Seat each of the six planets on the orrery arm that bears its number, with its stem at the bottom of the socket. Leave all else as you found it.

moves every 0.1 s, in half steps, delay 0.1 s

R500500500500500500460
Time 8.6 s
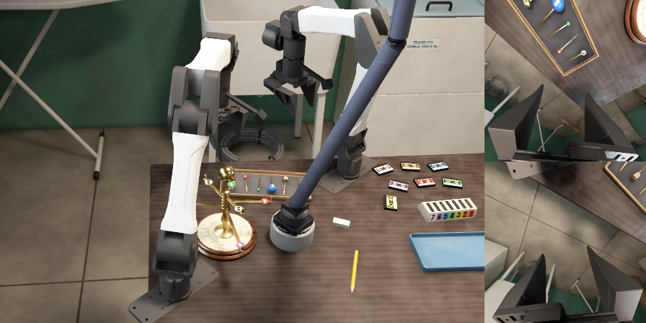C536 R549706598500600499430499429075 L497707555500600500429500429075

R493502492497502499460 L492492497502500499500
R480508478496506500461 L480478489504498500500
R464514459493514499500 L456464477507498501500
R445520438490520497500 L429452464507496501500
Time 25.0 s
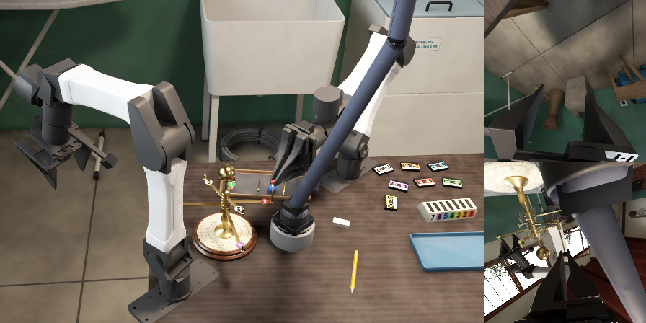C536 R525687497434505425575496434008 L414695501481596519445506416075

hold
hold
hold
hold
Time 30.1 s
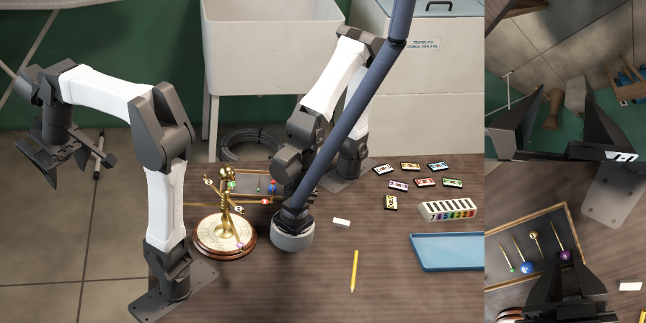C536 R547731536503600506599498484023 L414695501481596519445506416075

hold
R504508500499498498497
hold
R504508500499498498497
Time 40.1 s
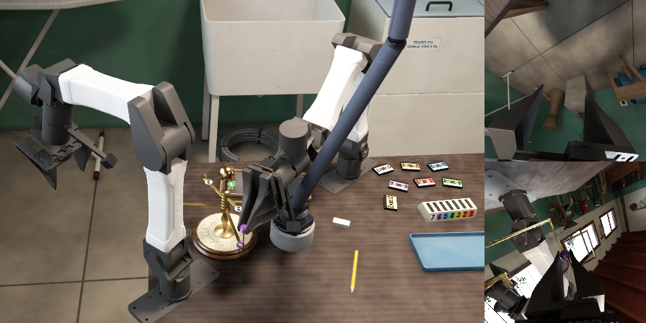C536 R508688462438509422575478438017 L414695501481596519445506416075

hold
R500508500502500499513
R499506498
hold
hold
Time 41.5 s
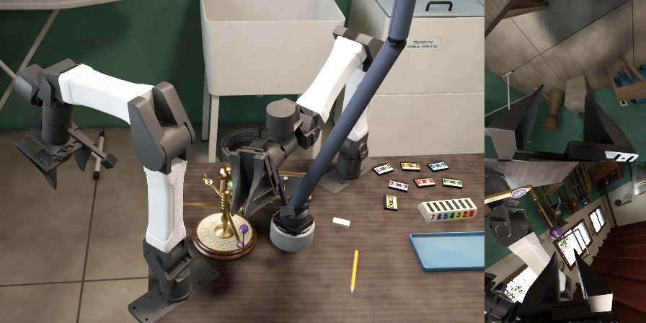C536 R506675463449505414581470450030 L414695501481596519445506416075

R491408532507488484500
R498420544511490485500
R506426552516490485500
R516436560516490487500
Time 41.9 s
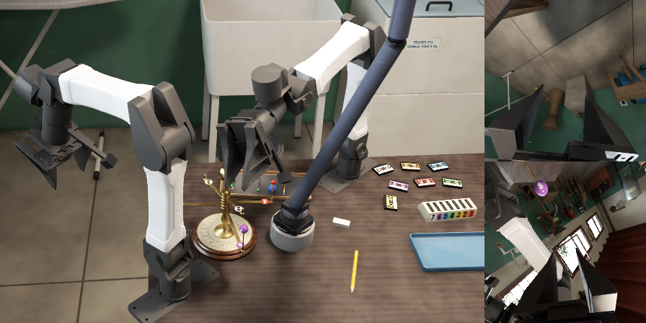C536 R504662467456514411582465454037 L414695501481596519445506416075

R521448573520490490500
R527470588523488493500
R532496599526484496500
R534534605530480499500
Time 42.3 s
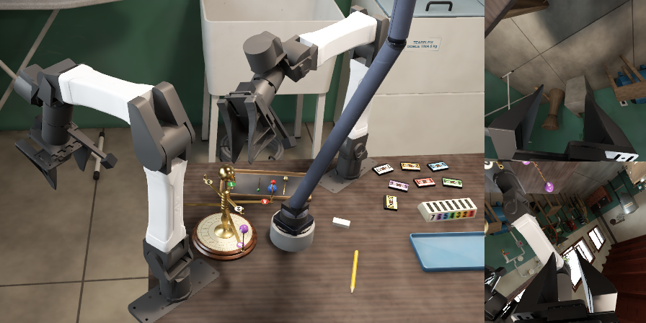C536 R506657477462527411582465455037 L414695501481596519445506416075

R531566602529478503500
R526584591528476510500
R524598581525476514500
R523606573523476514500
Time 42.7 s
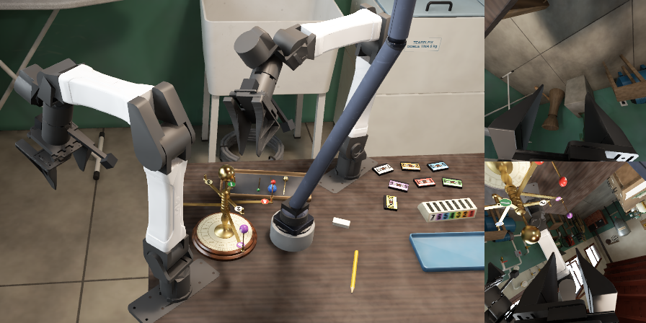C536 R511668496473543414588475460037 L414695501481596519445506416075

R522612571521478515500
R521612563521478515500
R521610558521480515500
R526614559524480512500
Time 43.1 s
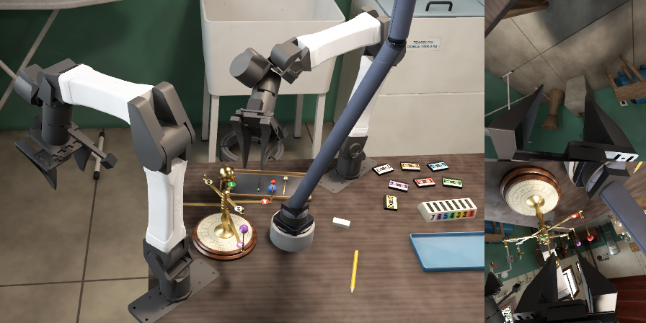C536 R514684505479551417594487468037 L414695501481596519445506416075

R534618562529482508500
R538618562534480504500
R541612559537480500500
R540594555540484497500
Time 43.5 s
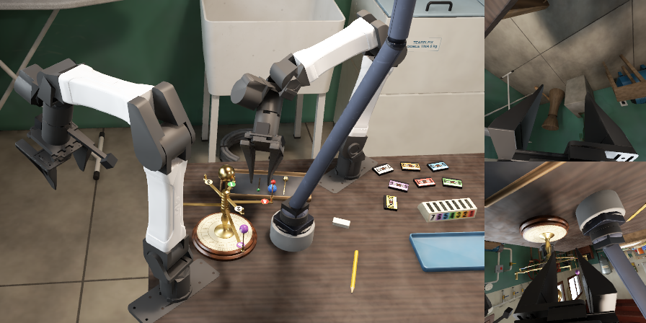C536 R518704515485563424598497479037 L414695501481596519445506416075

R536580552543488493500
R528558549545490493500
R524542542543488493500
R520528539545488493500
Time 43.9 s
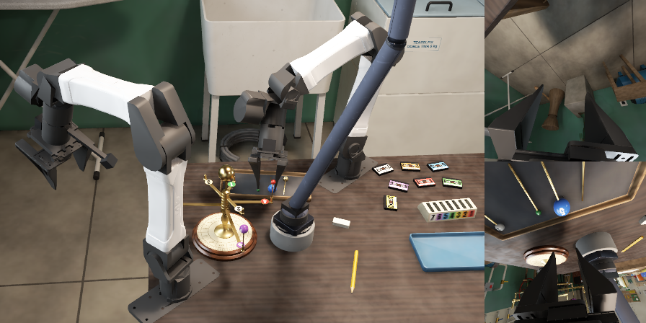C536 R524717524492581442599500487037 L414695501481596519445506416075

R515516537543490493500
R510508535543492495500
R509504533542492498500
R508502531542492498500
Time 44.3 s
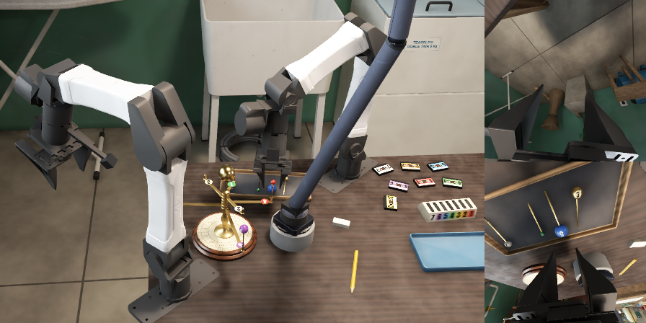C536 R527721531499593464600498492037 L414695501481596519445506416075

R506502530543492500500
R504504526541492501500
R502506521538490504500
R502512514531490502500
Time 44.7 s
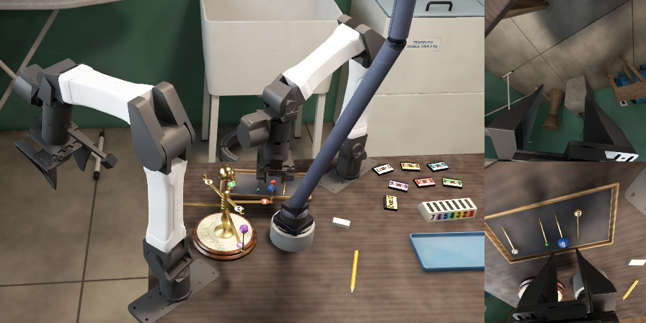C536 R529722536501599487600499497037 L414695501481596519445506416075

R502516510523492504500
R500514506
R502508504507498501500
hold
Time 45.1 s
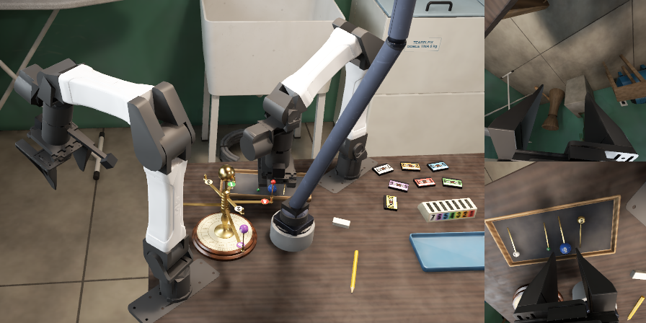C536 R529723537499600499600502501037 L414695501481596519445506416075

hold
hold
R506518498501496497500
R506528493498494496500
R504536494
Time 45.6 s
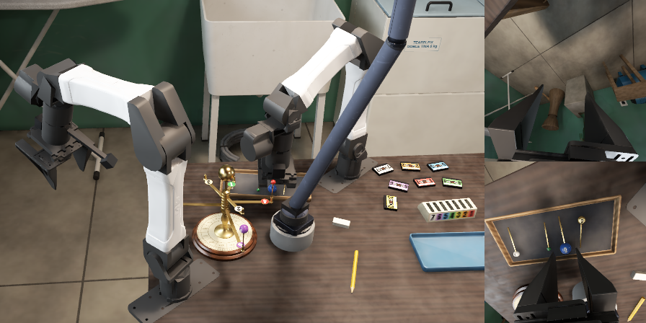C536 R529724537499600499600501502037 L414695501481596519445506416075

R503538497498496496500
R502534499
R502526499
hold
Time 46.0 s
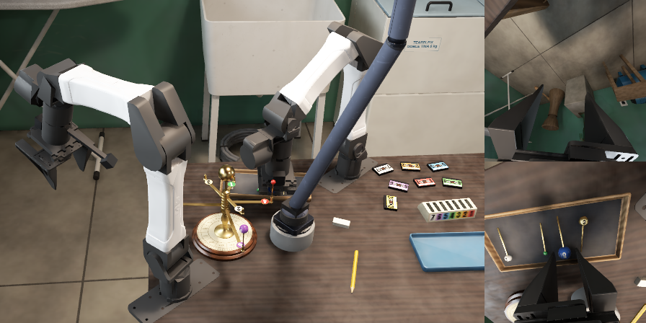C536 R529729537500600498600500504037 L414695501481596519445506416075

hold
hold
R504508500501498497497
hold
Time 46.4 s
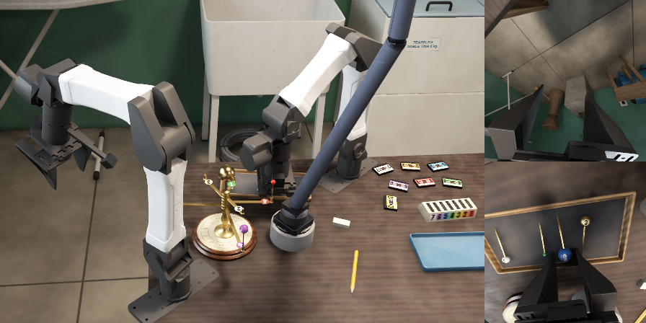C536 R529730536500600498600500504037 L414695501481596519445506416075

R503508501499500498497
R503506501
R504506500499498498497
hold
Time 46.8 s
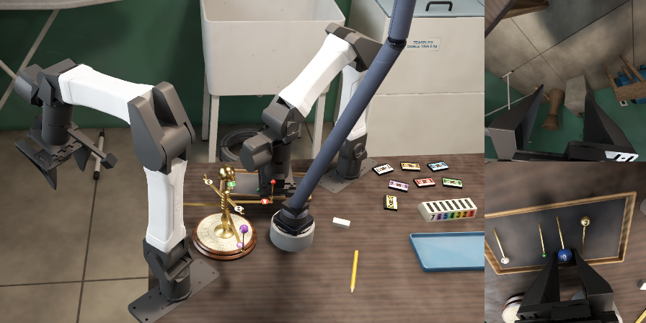C536 R529730536500600498600500504028 L414695501481596519445506416075

R503504501499498498497
hold
R502504499499500498497
hold
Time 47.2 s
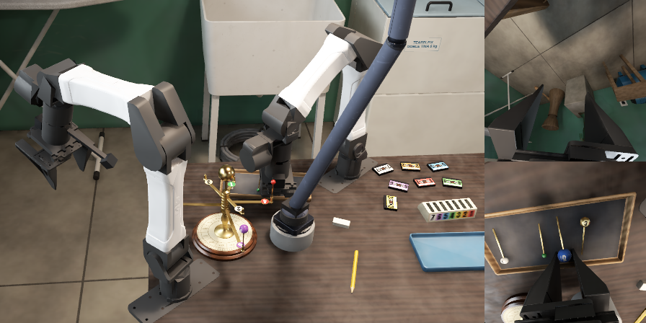C536 R529731537500600498600500504022 L414695501481596519445506416075

R502504499500500500497
hold
R503504501499500498497
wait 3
R495482493496504502500
R484458487491508506500
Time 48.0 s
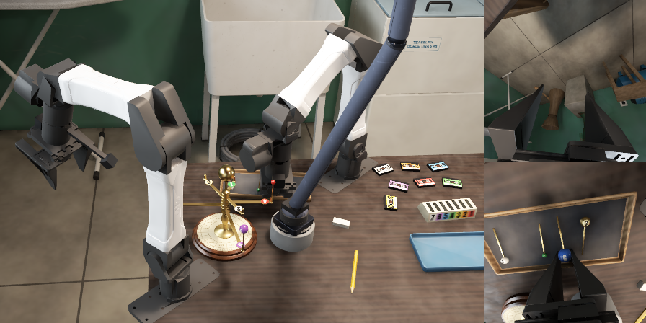C536 R529731537500600498600500504021 L414695501481596519445506416075

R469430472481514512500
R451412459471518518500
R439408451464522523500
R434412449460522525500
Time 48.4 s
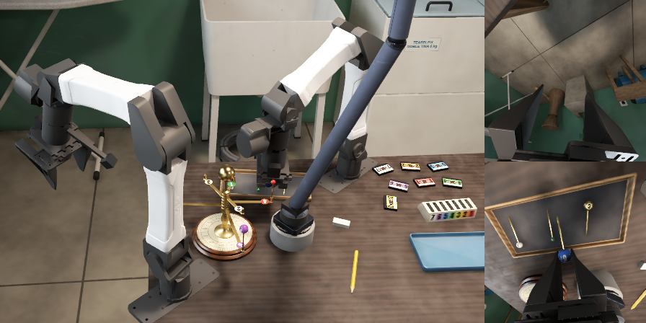C536 R524721532494599488600506497021 L414695501481596519445506416075

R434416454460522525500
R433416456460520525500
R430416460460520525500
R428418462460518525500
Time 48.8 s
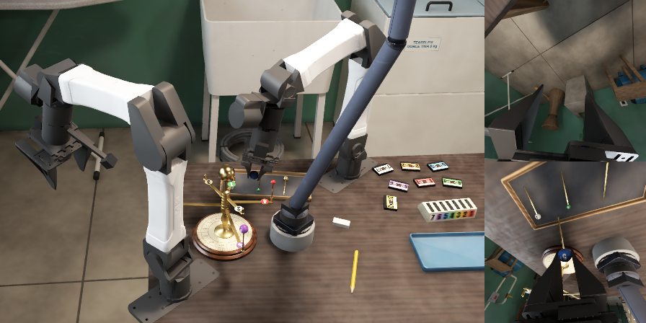C536 R515710526481594472598515484021 L414695501481596519445506416075

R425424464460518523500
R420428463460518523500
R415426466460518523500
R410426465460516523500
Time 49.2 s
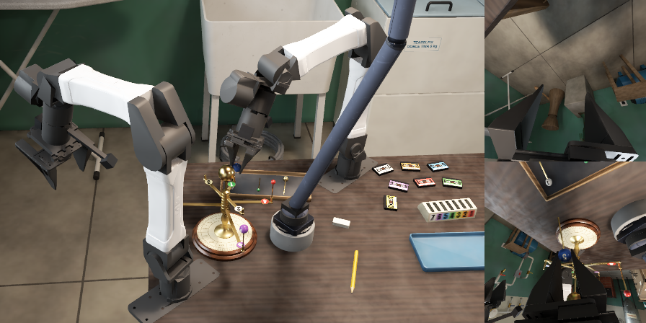C536 R502698519465582454592521468021 L414695501481596519445506416075

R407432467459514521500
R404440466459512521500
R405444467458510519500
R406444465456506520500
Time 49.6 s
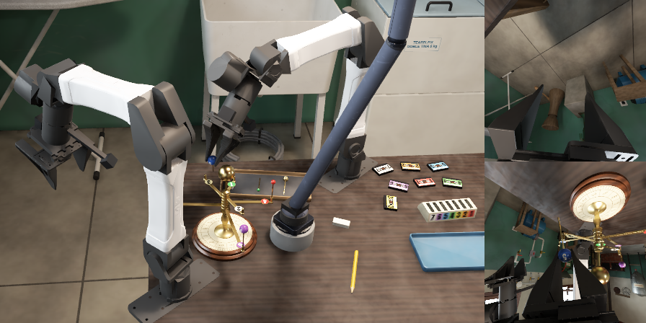C536 R488689514453565441587523456021 L414695501481596519445506416075

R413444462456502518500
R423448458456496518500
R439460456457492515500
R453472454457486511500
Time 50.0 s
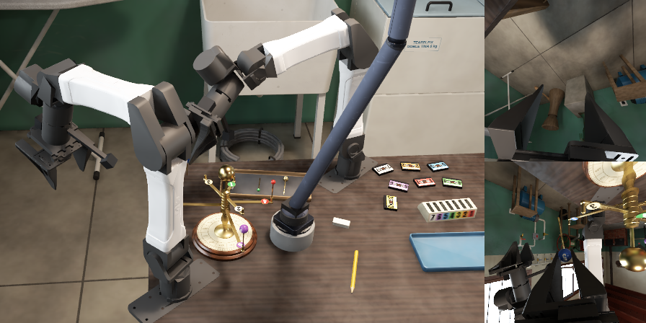C536 R475682508447545428585518450021 L414695501481596519445506416075

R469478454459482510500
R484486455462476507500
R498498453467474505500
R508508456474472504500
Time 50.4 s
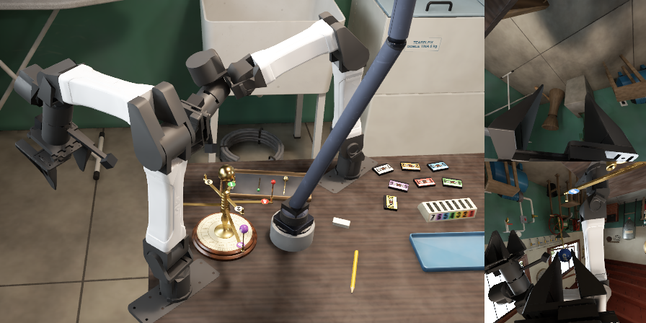C536 R470678501452525416588513454021 L414695501481596519445506416075

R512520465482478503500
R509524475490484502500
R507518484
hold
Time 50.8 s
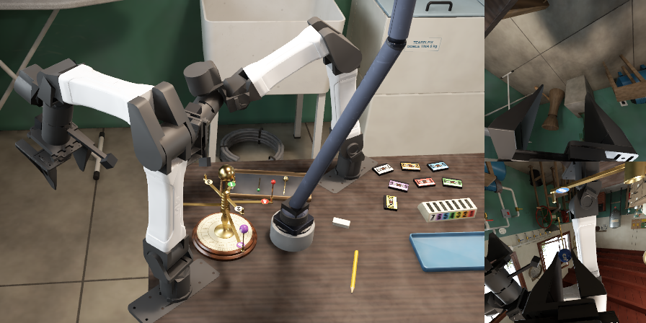C536 R471679494463514408593510464021 L414695501481596519445506416075

R503506492
hold
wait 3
R497500493504504498500
R489498494509510496500
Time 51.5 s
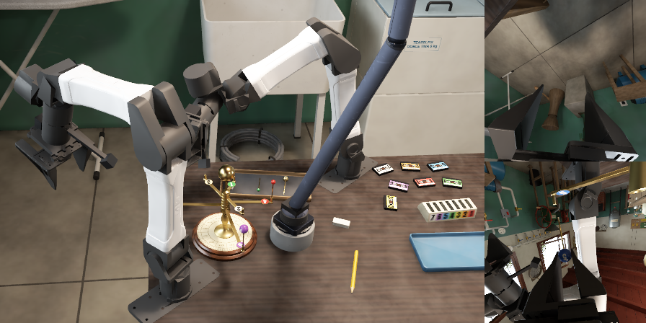C536 R471680494463513408593510465021 L414695501481596519445506416075

R485500495514516492500
R486496497516516491500
R488494496515514494500
R492494497512510497500
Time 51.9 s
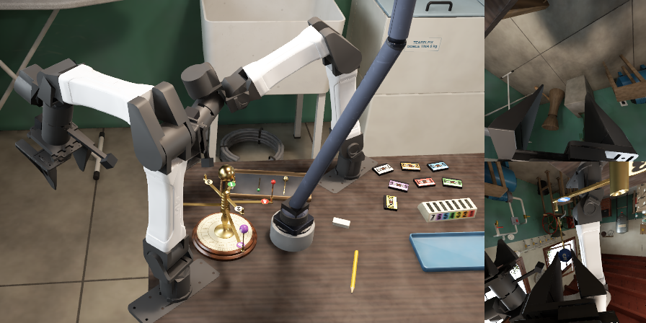C536 R470682494458523412591507458021 L414695501481596519445506416075

R494494496506506500500
hold
hold
hold
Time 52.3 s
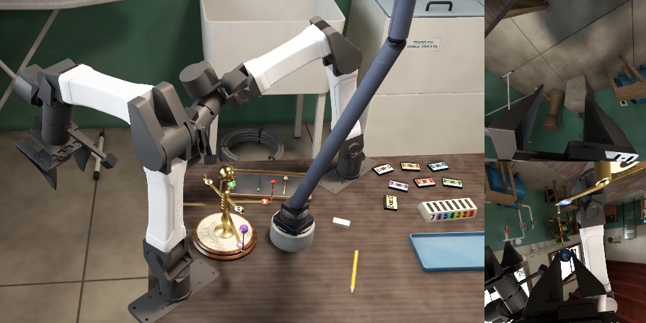C536 R469683494455528416589507454021 L414695501481596519445506416075

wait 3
R498490496498500501500
R501492497497502497500
hold
hold
R500492496498500501500
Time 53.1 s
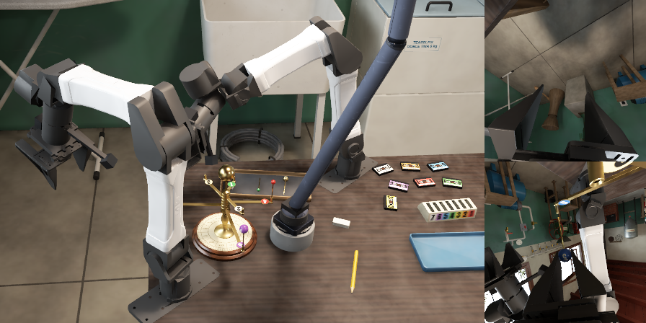C536 R470683494455528416589505454021 L414695501481596519445506416075

hold
hold
R499492498
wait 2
R498500496500500500496
R495510498499500498509
R493516499501500497500
R496518495
R497518497501500497500
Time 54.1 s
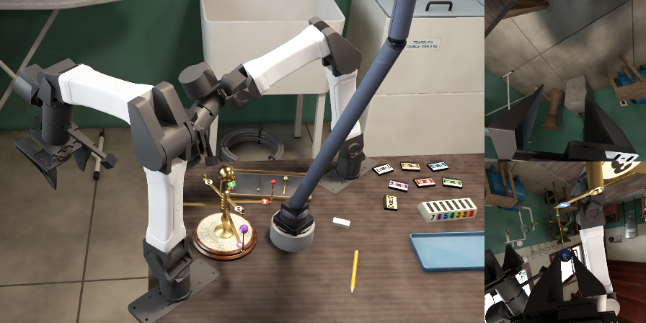C536 R469684494455529416589504454021 L414695501481596519445506416075

R496518500501500497500
R497522497500500496500
R498524496502500495500
R497520499
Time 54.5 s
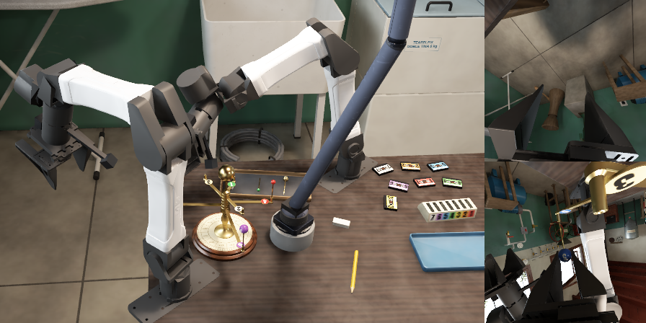C536 R469687494455531416589503454021 L414695501481596519445506416075

hold
hold
R498512501
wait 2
R499508498501500497513
R500506500500500500500
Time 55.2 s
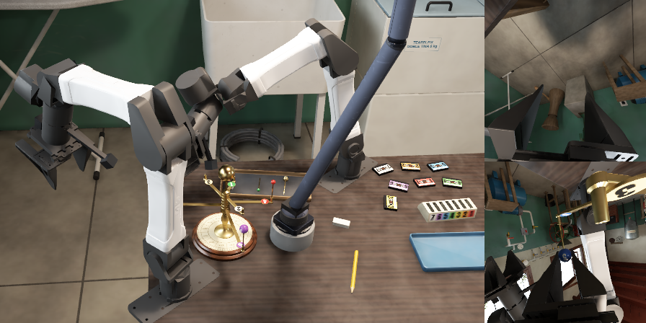C536 R469687494456531416589502454021 L414695501481596519445506416075

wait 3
R500506500
hold
hold
R505484511505500502500
R506466521509500505500
R519454525517498504500
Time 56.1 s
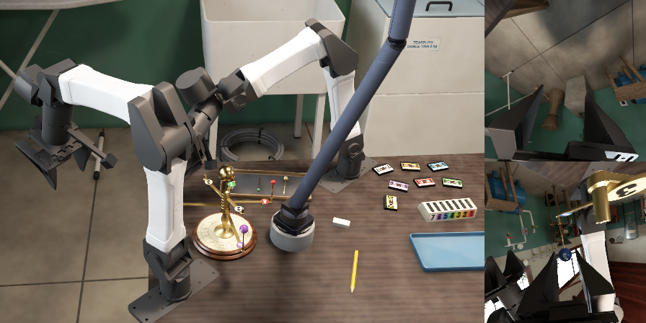C536 R469687494455531416589502454034 L414695501481596519445506416075

R525446524521498504500
R531444528526496505500
R534450531529496503497
R545456531531494502500
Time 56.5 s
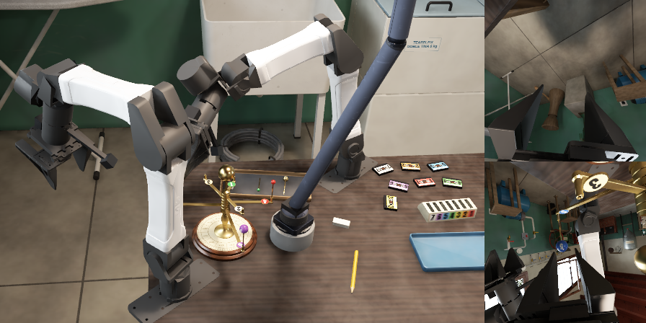C536 R473683498458542420590507456034 L414695501481596519445506416075

R554462532534492499500
R564466535534488499497
R567468538536486498500
R569472541536486498497
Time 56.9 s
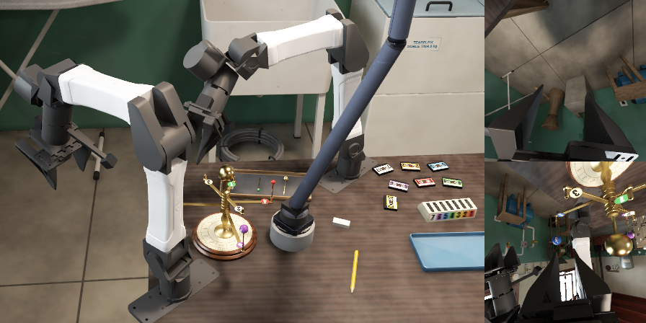C536 R480679503461555426591513461028 L414695501481596519445506416075

R567480542536484498500
R567498542535482496500
R563520543535482496500
R546544540534482499500
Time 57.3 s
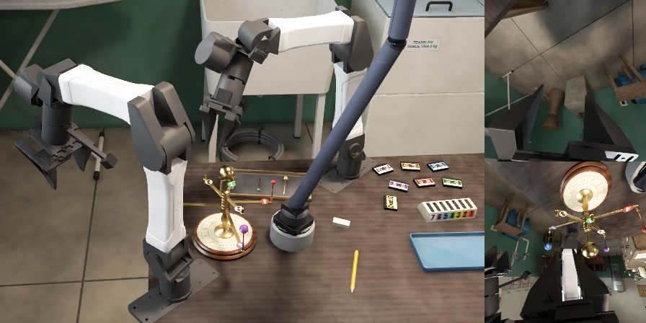C536 R492678511471573438595517475025 L414695501481596519445506416075

R528566536532482504500
R515592533529484503500
R506606532525488503500
R501616534523490499500
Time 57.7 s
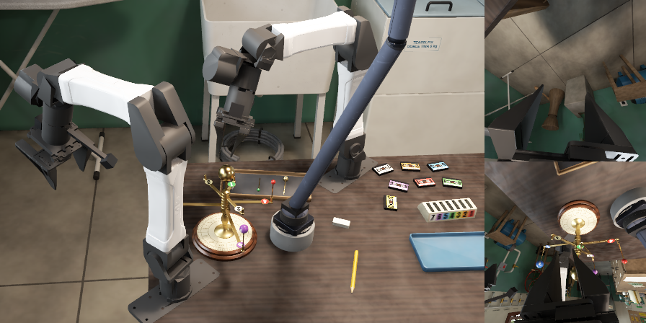C536 R498688517476584451597520488025 L414695501481596519445506416075

R500618543524490497500
R505610554529488492500
R510600567533486486500
R515584569536484483500
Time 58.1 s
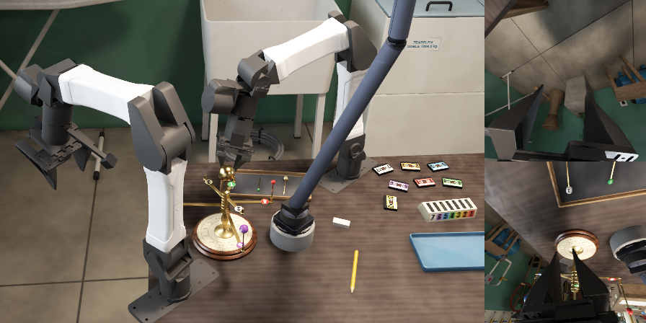C536 R498707523480590462598520497025 L414695501481596519445506416075

R517568564536484483500
R515550552535482486500
R508538542534480488500
R508534536537480489500
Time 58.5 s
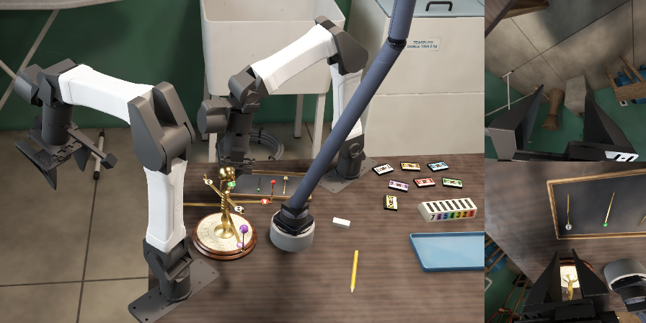C536 R500718533490597479599512509025 L414695501481596519445506416075

R508532529538482493500
R505530517535482496500
R504530509532484500500
R507528506529488501500
